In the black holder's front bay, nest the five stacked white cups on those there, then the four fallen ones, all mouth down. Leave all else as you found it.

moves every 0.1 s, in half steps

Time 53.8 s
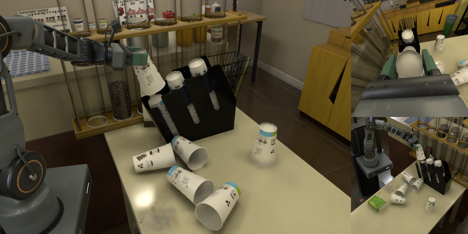C533 R470584477590522538538500408055e403535385

R482518508
R495506503500498498500
hold
hold
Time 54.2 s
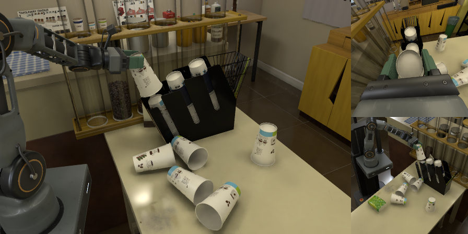C533 R467586478590520539540500408054e403535387

R506516501500500502500
R514534503
R517548506500500502500
R521558509
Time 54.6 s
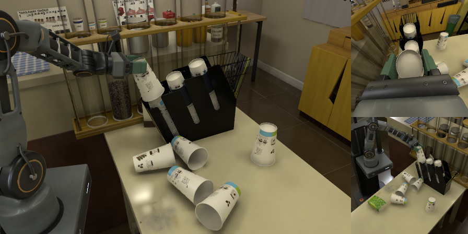C533 R470592479590521539540501408054e405536390

R525570509
R526580512
R528586512
R528584512
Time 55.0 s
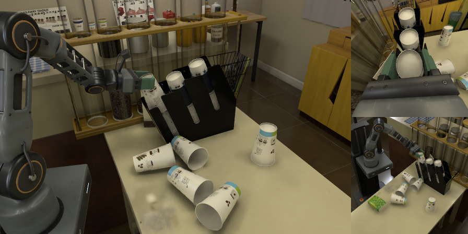C533 R476609481590521539539500408054e410541403

R525574509
R521562509
R517550508
R511536505498500502509
